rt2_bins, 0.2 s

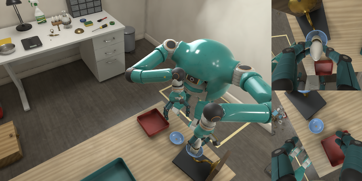R 443 33 149, 30 30 -90, 71 -71 0, 103, tips 0 -60 145, 12 58 146, -12 60 146. L 556 193 184, 0 0 -100, 87 -50 0, 25, tips 0 22 145, 12 -20 146, -12 -20 146. Base. Camera 1078 207 968, -57 -41 -71, -59 80 1

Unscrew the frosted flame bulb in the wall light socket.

0 128 128 128 128 128 128 47 128 128 128 128 128 128 128 128 128 128 128 128 128 128 207 234 128 128 128 128 128 128 128 128 128 128 128 128
